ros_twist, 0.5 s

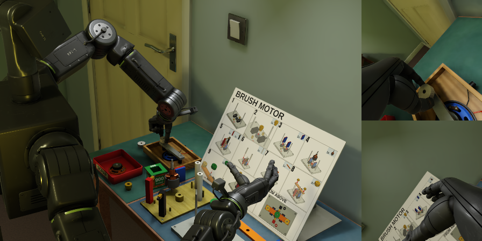R 505 -221 249, 42 89 16, 90 -43 1, 81, tips 13 -10 103, 18 89 104, 3 90 105, -11 90 102, -24 88 86. L 521 309 56, 0 1 -100, -1 -100 -1, 13, tips 13 -21 105, 13 -57 105, 5 -37 62, -8 -34 56, -18 -33 51. Base. Camera -98 -1059 884, 40 80 -45, 90 -45 0

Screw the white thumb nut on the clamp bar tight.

right_twist: {linear: {x: 0.000, y: 0.000, z: 0.000}, angular: {x: 0.00, y: 0.00, z: 0.00}}
right_gripper: {position: 0.081}
right_thumb: {thumb_x: 0.000, thumb_y: 0.000, thumb_z: 0.000}
right_index: {index_x: 0.000, index_y: 0.000, index_z: 0.000}
right_middle: {middle_x: 0.000, middle_y: 0.000, middle_z: 0.000}
right_ring: {ring_x: 0.000, ring_y: 0.000, ring_z: 0.000}
right_little: {little_x: 0.000, little_y: 0.000, little_z: 0.000}
left_twist: {linear: {x: 0.002, y: -0.002, z: -0.008}, angular: {x: -0.03, y: 0.01, z: -1.70}}
left_gripper: {position: 0.000}
left_thumb: {thumb_x: 0.002, thumb_y: -0.040, thumb_z: -0.013}
left_index: {index_x: 0.004, index_y: 0.032, index_z: -0.013}
left_middle: {middle_x: 0.000, middle_y: 0.000, middle_z: -0.010}
left_ring: {ring_x: 0.000, ring_y: 0.000, ring_z: -0.007}
left_little: {little_x: 0.002, little_y: 0.000, little_z: -0.006}
cmd_vel: {linear: {x: 0.000, y: 0.000}, angular: {z: 0.000}}
